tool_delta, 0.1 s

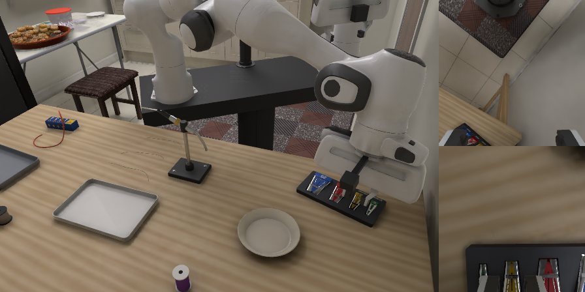R 258 473 480, -17 97 -19, -75 0 66, 22. L 326 264 873, 0 100 0, 97 0 23, 80. Camera 514, -3 57 82, 100 5 0

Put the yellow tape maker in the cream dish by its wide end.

R500500504 L500500500
